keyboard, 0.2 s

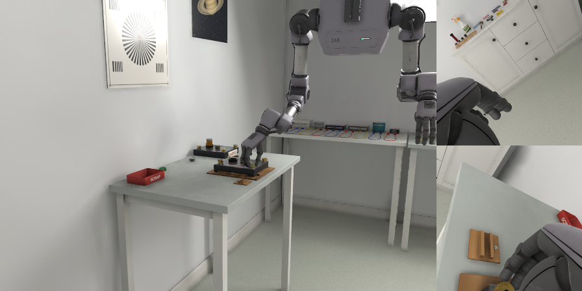R 148 373 1526, 0 100 2, -85 1 -53, 25, tips 15 26 125, 22 66 125, 5 67 125, -11 41 62, -27 38 56. L 724 219 1273, 0 100 0, 43 0 90, 96, tips 15 12 123, 26 -105 124, 5 -107 125, -16 -106 122, -40 -102 103. Base. Camera 434, 0 19 98, 100 0 0

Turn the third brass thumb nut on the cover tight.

R> w1 q22 x1 thumb 0 1 0 ring 0 1 2 little 0 0 1
